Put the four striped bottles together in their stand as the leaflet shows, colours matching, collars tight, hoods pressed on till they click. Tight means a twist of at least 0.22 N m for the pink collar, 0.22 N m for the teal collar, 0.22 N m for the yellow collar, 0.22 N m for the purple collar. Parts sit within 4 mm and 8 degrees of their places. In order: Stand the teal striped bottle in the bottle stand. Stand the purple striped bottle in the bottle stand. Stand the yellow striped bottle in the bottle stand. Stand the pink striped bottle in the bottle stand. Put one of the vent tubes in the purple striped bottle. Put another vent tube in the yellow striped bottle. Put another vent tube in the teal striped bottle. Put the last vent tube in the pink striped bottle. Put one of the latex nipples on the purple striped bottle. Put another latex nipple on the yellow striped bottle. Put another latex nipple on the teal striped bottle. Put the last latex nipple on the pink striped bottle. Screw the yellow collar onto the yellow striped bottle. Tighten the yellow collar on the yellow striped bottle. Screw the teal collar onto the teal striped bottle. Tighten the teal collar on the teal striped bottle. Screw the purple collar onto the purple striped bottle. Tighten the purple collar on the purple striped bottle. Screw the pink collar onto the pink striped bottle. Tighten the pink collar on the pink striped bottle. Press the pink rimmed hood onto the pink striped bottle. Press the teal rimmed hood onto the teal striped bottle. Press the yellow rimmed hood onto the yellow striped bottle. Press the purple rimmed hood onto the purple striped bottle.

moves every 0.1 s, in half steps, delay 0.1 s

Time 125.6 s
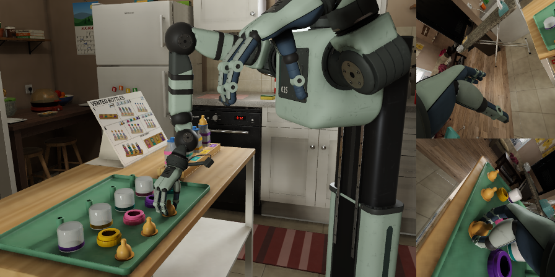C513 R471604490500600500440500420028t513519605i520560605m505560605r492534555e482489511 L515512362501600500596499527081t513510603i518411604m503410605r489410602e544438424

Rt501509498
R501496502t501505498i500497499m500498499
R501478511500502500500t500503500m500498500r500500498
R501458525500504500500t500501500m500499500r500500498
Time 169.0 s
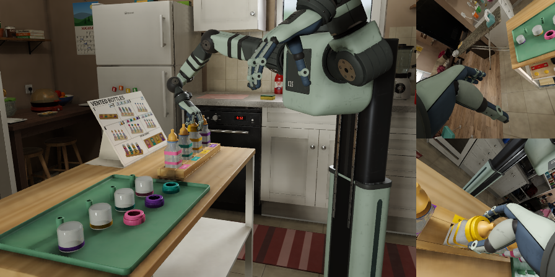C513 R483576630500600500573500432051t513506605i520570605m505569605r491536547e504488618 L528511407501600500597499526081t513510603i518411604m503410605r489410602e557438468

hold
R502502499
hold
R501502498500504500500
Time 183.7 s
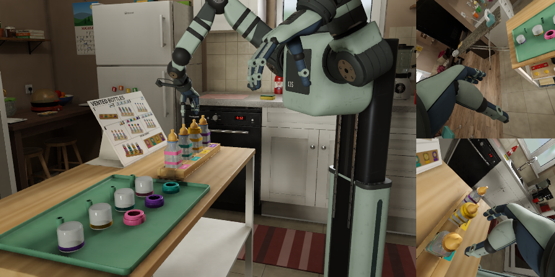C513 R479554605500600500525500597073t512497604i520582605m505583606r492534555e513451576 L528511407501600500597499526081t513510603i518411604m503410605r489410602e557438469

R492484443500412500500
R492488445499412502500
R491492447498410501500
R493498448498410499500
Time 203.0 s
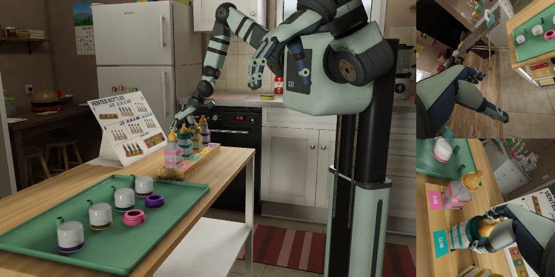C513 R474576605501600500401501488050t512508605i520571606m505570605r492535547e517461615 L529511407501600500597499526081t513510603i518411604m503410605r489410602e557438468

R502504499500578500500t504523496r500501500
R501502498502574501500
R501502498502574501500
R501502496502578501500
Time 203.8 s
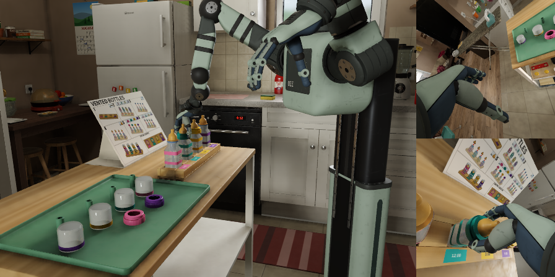C513 R474576604500600500451500587050t513508604i520571605m505571605r492536547e502464581 L529512407501600500597499526081t513510603i518411604m503410605r489410602e557438468

R501502498500610500500
R501502498501610498500
R503502497501610498500
R503502497500602500500
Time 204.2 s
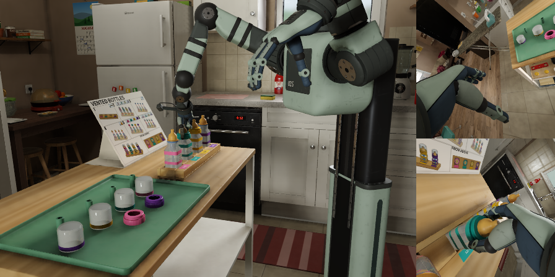C513 R474577605500600501528499596050t513508604i520571605m505571605r492536547e498471580 L529512407501600500597499526081t513510603i518411604m503410605r489410602e557438468

R501502498498588499500
R501500498498572499500
R502500499500556500500
R502500499500542500500
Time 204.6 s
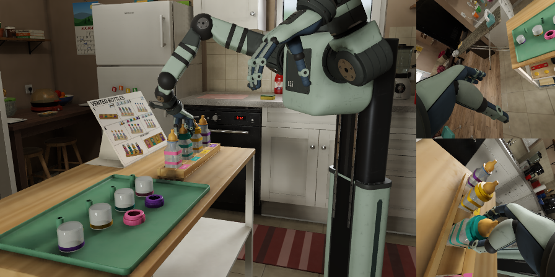C513 R474577605501600501581499559050t510509604i520571605m505571605r492536547e496477585 L529511407501600500597499526081t513510603i518411604m503410605r489410602e557438468

R501500498499532502500t507522497i498489499m500487497
R501500498499524502500
R501500498500518500500t511521497
R501500498498514499500
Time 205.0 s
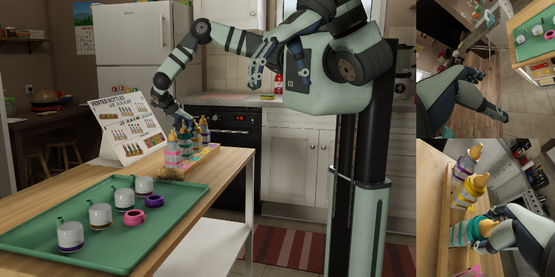C513 R474577605500600501590499544049t508509604i521571605m507571605r492536547e495480588 L529511407500600500597499526081t513510603i518411604m503410605r489410602e557438468

Rt513522497i497489499
hold
hold
Rt507511500i498495500m499493499
Rt499500500i500499500m500500501
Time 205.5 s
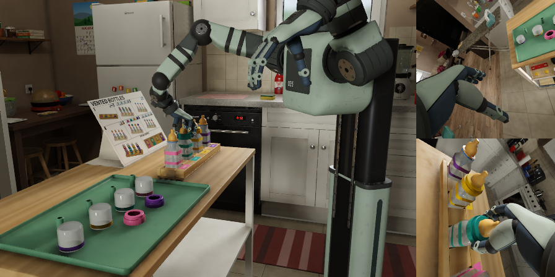C513 R474577604501600500591499541050t508509604i521571605m507572605r492536547e495480588 L529511407501600500597499526081t513510603i518411604m503410605r489410602e557438468

Ri500501500m500501500
Rt500499500
Rt501499500i500501500m500500499
Rt501499500m500501500
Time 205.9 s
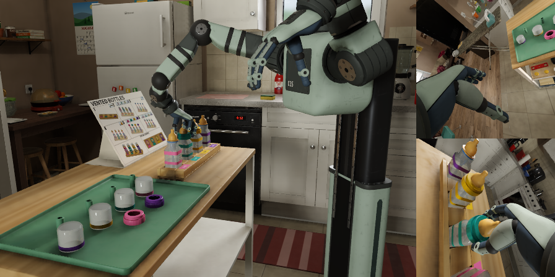C513 R474577604500600500591500541054t507507604i522573605m507574605r492536547e495480588 L528511407501600500597499526081t513510603i518411604m503410605r489410602e557438468

Rt501495500i499504500m500505500
R504494499t503491500i499509500m499509500r500499504
R504474499t504490500i499510500m499510500
R501450496500496500500t504493500i499506500m499505500r500499505
R498428479500478500500i499501500m499501500r500499504
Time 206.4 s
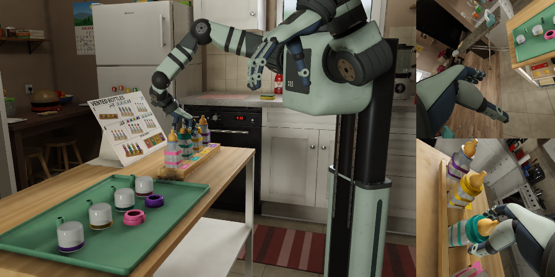C513 R474572604500600500591500541074t511497604i520584605m506584605r492535551e496476588 L528511407501600500597499526081t513510603i518411604m503410605r489410602e557438468

R496420457500458500500i500498500m500498500r500499504
R493436435500434500500
R490458424500418500500m500499500
R487476421500410500500
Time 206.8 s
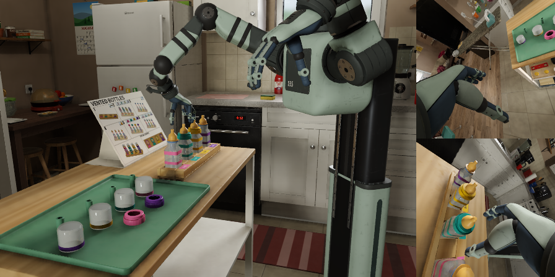C513 R473560594500600500570500571073t512496604i520582606m506582605r492534555e502463575 L529511407501600500597499526081t513510603i518411604m503410605r489410602e557438468

R487484425500410500500
R490488430500410500500
R490488432498410501500
R489492434498410501500
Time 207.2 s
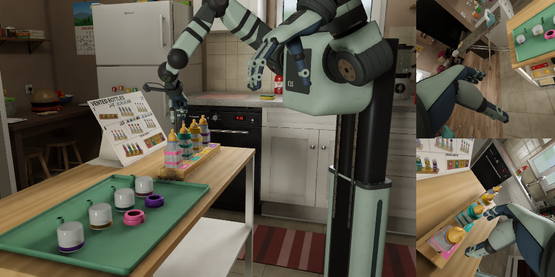C513 R469556576500600500502500600073t512496604i520582605m505582605r492534555e510456562 L528512406501600500597499526081t513510603i518411604m503410605r489410602e557438468

R490496436500408500500
R490502436500408500500
R490506436498410499500
R490510438498410501500
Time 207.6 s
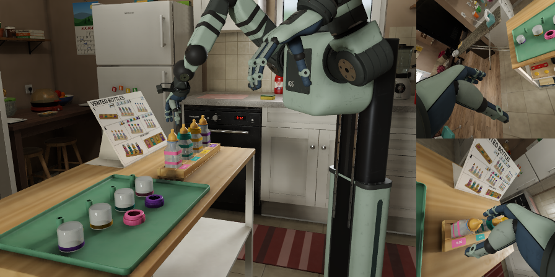C513 R467556564501600501445500584073t512496604i520582605m505582605r492534555e517451557 L529512406501600500597499526081t513510603i518411604m503410605r489410602e557438468

R490516438498410501500
R490522438498410499500
R489528440498410499500
R487534440498408501500
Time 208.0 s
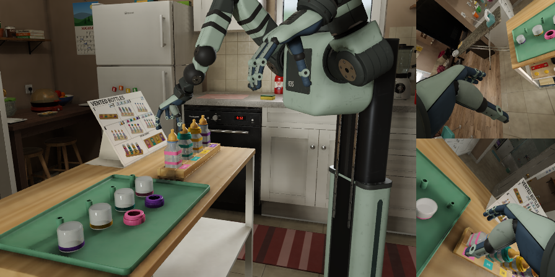C513 R465560550501600501405501532073t512496604i520582605m505582605r492534555e516451559 L529512406500600500597499526081t513510603i518411604m503410605r489410602e557438468

R488542438498408501500
R488550438499408502500
R488558438500408500500
R488562436498408499500
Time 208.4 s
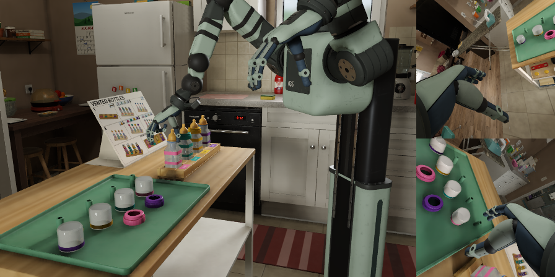C513 R462571534500600501409501458073t512496604i520582605m505582605r492534555e506459567 L529512407501600500597499526081t513510603i518411604m503410605r489410602e557438468

R489564434498408499500
R488566431498408499500
R488568429498408499500
R490566430500414500500
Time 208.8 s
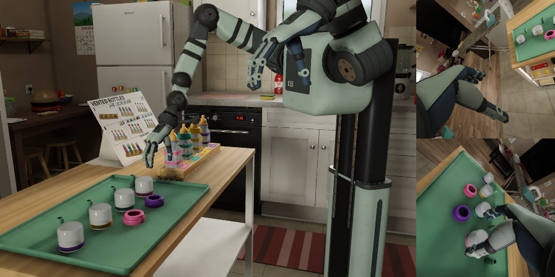C513 R460583521500600500448501415073t512496604i520582605m505582605r492534555e496478566 L528511407500600500597499526081t513510603i518411604m503410605r489410602e557438468

R492562437500426500500
R492550450500442500500
R497536463498458501500
R500518481498478501500
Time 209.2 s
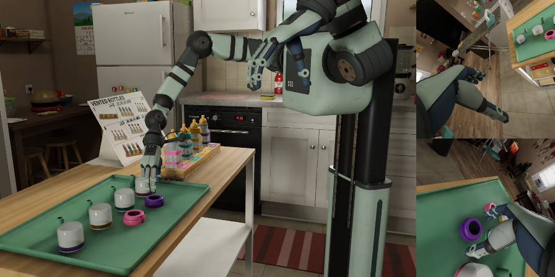C513 R458596507500600500498500400073t512496604i520582605m505582605r492534555e493497559 L528512406501600500597499526081t513510603i518411604m503410605r489410602e557438468

hold
R501498502500500500500
hold
hold
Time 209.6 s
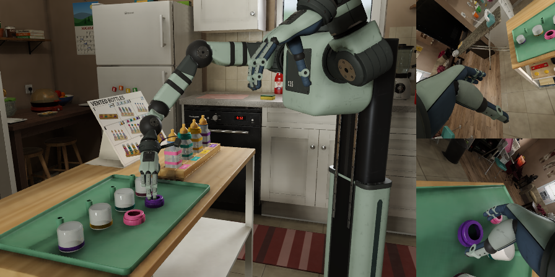C513 R458597506500600500501500400073t512496604i520582605m505582605r492534555e493499559 L529512406501600500597499526081t513510603i518411604m503410605r489410602e557438468

hold
hold
hold
R501498504
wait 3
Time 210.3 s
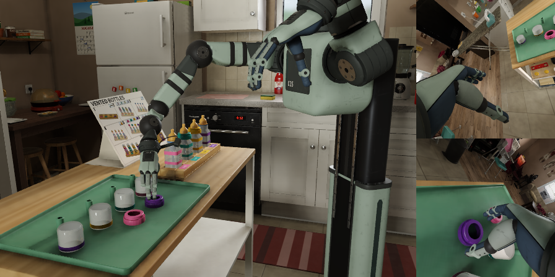C513 R457597506500600500501500400073t512496604i520582605m505582605r492534555e493499559 L529512407501600500597499526081t513510603i518411604m503410605r489410602e557438468

R503516503t501505500i500497500m500497500
R503532505t501507500i500496500m500495500
R503536505i500496500m500495500
R501528502t500506500i500496500m500495500
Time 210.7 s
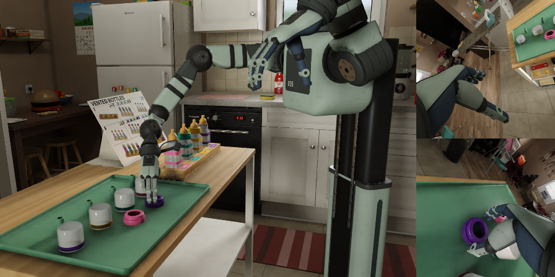C513 R457602507500600500501500400063t513502604i520578605m505578605r492534555e493504559 L529512406501600500597499526081t513510603i518411604m503410605r489410602e557438468

R502514501t500507500i500496500m500495500
Rt500507500i500496500m500495500
R504498501t500506500i500496500m500495500
Rt500501500i499500500m500499500
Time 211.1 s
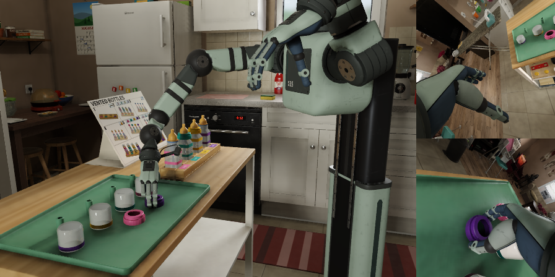C513 R457604507500600500501500400054t513507604i520574605m505573605r492534555e493506559 L529512406501600500597499526081t513510603i518411604m503410605r489410602e557438468

Rt500509500i499497500m500497500r500500499
Rt501517499i499493500m500493499r500500498
Rt501523497i499489500m500489498r500500497
R501494502
R503476505t501522496i499488499m500488498r500500498
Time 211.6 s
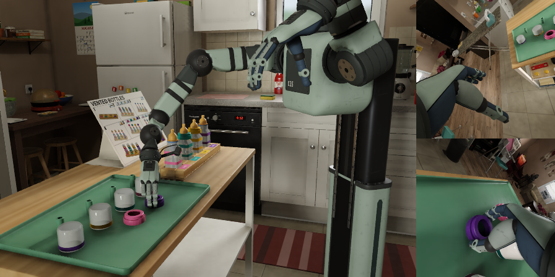C513 R457604507500600500501500400051t513510605i520574605m505573605r492534553e493505559 L528512407501600500597499526081t513510603i518411604m503410605r489410602e557438468

R503452511r500500498
R507434531r500500498
R515428555500502500500
R521432575r500500498
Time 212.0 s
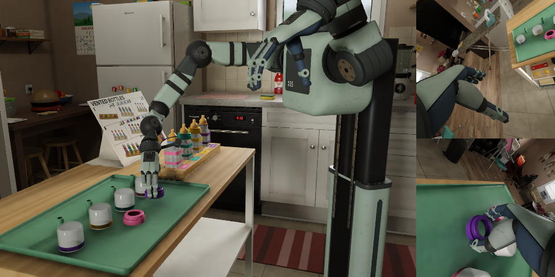C513 R458594511500600500501500400051t513510604i520573605m505573605r492534551e493491562 L528512406501600500597499526081t513510603i518411604m503410605r489410602e557438468

R523438589500502500500
R524442593
R524442593501502498500r500501498
R526442594501502498500e522440563
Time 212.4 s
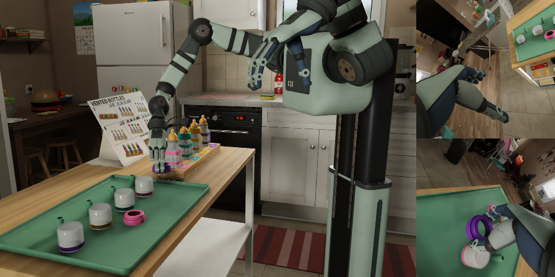C513 R463581529499600500500500400051t513510604i520573605m505573605r492534549e496475573 L529512407501600500597499526081t513510603i518411604m503410605r489410602e557438468

R526442594498502499500e526446565
R524442593498502499500e530450557
R524444593501502498500r500501500e534452552
R524446593501504498500
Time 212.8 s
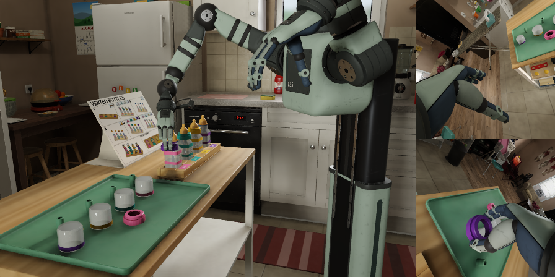C513 R467569549500600499498499400051t513510604i520573605m505573605r492535547e503464586 L529511407501600500597499526081t513510603i518411604m503410605r489410602e558438468

R526448594
R527452596500502500500
R526456598500502500500
R525462602501504498500
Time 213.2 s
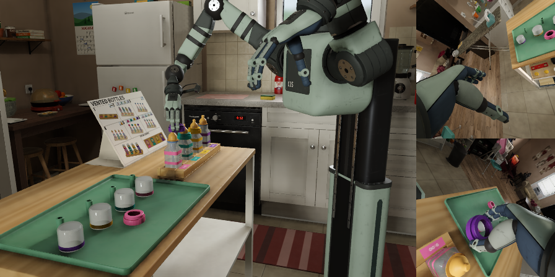C513 R472557573499600499495499400051t513510604i520573605m505573605r492535547e512456597 L529511407501600500597499526081t513510603i518411604m503410605r489410602e557438468

R527470602
R528480605502502501500
R528488605502502501500
R528496607501504498500
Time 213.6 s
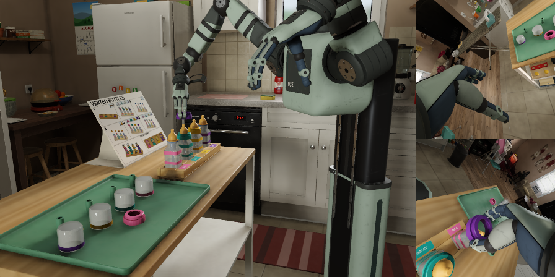C513 R478552595500600500493500400051t513510604i520573605m505573605r492536547e519454608 L528511407501600500597499526081t513510603i518411604m503410605r489410602e557438468

R528504607
R528510607500502500500
R528514605502502501500
R528514605502504501500
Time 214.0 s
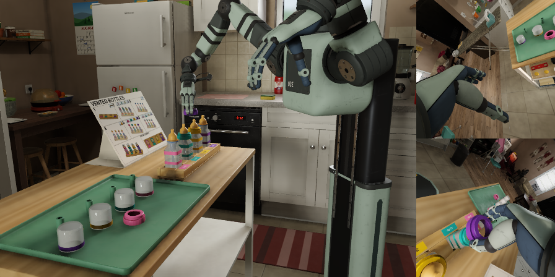C513 R482554615500600499491499400051t513510604i520573605m505573605r492536547e523459620 L528511407501600500597499526081t513510603i518411604m503410605r489410602e557438468

R529514603
R529514603500502500500
R528514601501502498500
R526512594
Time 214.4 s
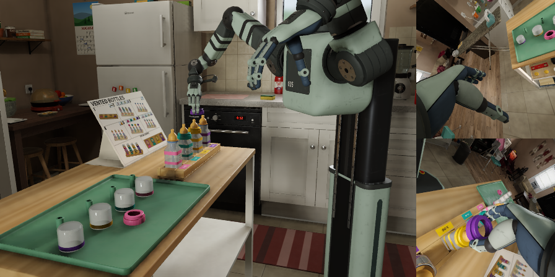C513 R487557638500600499489499401051t513510604i520573605m505573605r492536547e529470633 L528511407501600500597499526081t513510603i518411604m503410605r489410602e557438468

R523510580502502501500
R518508564
R515506546
R509502526
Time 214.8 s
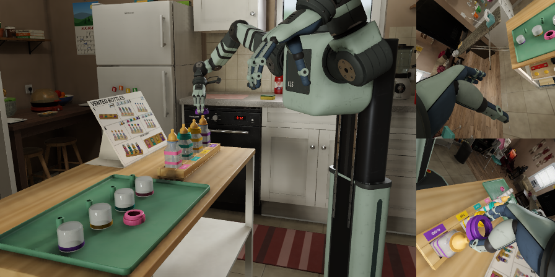C513 R491559655500600500488500401051t513510604i520573605m505573605r492536547e535480641 L528511407501600500597499526081t513510603i518411604m503410605r489410602e557439468

hold
hold
hold
hold
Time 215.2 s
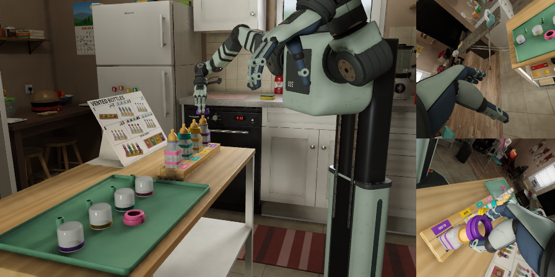C513 R491560657500600500488500401051t513510604i520573605m505573605r492536547e535480642 L528511407501600500597499526081t513510603i518411604m503410605r489410602e557439468

R502498499500502500500
R503496497
R504496495500500500500
hold
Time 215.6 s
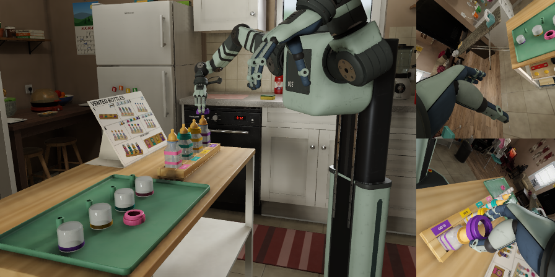C513 R491560657500600500487500401051t513510604i520573605m505573605r492536547e535480641 L528511407501600500597499526081t513510603i518411604m503410605r489410602e557439468

hold
hold
R503512503
R502526507
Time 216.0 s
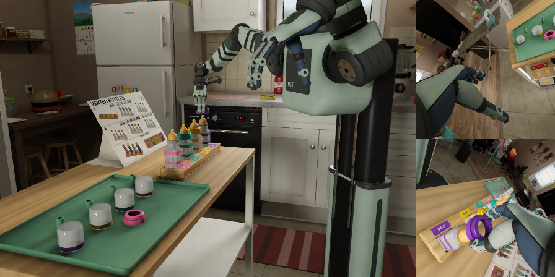C513 R491560657500600500487500401051t513510604i520573605m505573605r492536547e535481642 L528511407501600500597499526081t513510603i518411604m503410605r489410602e557439468

R502540507
R501546502
R502542499
R503532497
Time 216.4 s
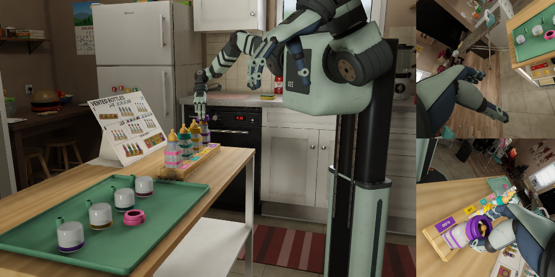C513 R491570658500600500487500401051t513510604i520573605m505573605r492536547e533487643 L528511407501600500597499526081t513510603i518411604m503410605r489410602e557439468

R503524497
R503518497
R503514497
R502512499
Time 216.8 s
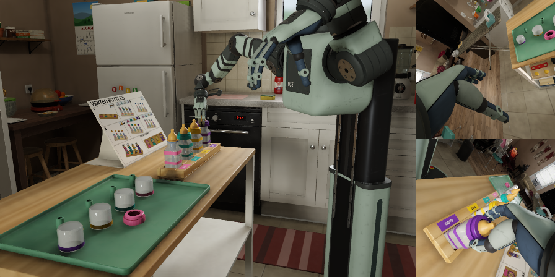C513 R491575657500600500487500401051t513510604i520573605m505573605r492536547e532490643 L528511407501600500597499526081t513510603i518411604m503410605r489410602e557439468

hold
R502504499
hold
hold
R502506499500528500500
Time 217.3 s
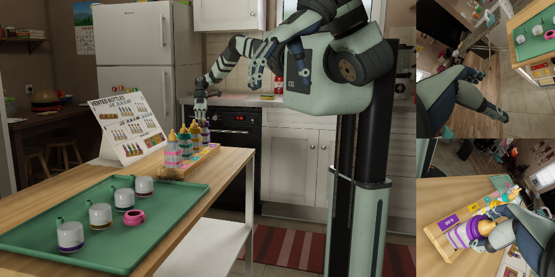C513 R491575657500600500487500401051t513510604i520573605m505572605r492536547e532491643 L529511407501600500597499526081t513510603i518411604m503410605r489410602e557439468

R504506499500558500500
R504506499500584500500e508460494
R504506499500602500500e489450480
R502506499500612500500e476444468
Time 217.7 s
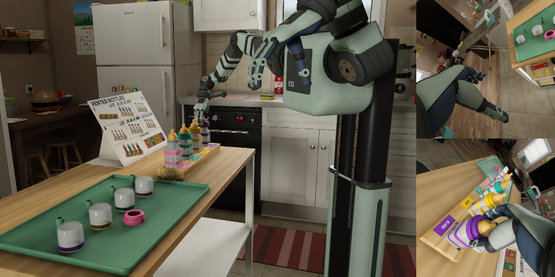C513 R492575657500600501437500422051t512509604i520573605m506572605r492536547e533482641 L529511407500600500597500526081t513510603i518411604m503410605r489410602e557438468

R501504498500616500500
R501504498499616502500e484444464
R502504499499614502500e475452459
R502506501500614500500i500491500m499490499r500501499e465458452
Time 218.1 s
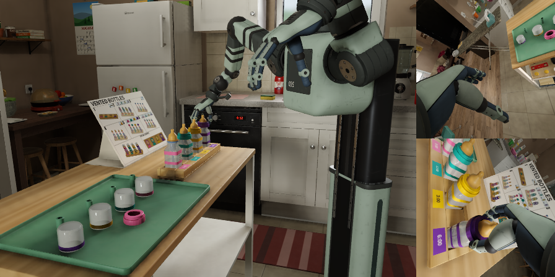C513 R492575657500600500400500494051t512508604i520572605m506571605r492536547e528470633 L529511407500600500597499526081t513510603i518411604m503410605r489410602e557439468

R500506500500614500500
R501506498502606501500
R501506498502598501500
R500506500500596500500
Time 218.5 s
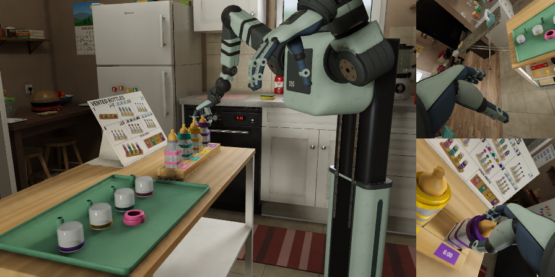C513 R492575656501600500419500558050t511509604i521572605m505572605r492536546e521462621 L529512406500600500597499526081t513510603i518411604m503410605r489410602e557438468

R499506502500596500500
R500506500500598500500t505523496i499491500
R500506500502604501500
R498506501502612501500
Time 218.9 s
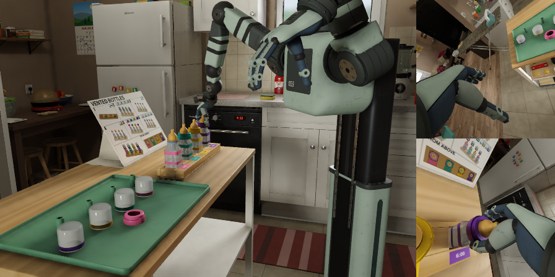C513 R492576656501600499475501597050t511509604i521572605m505572605r492536546e511464611 L529512406500600500597499526081t513510603i518411604m503410605r489410602e557438468

R498506501502614501500
R498504501500614500500
R498506501500614500500
R498506501500614500500
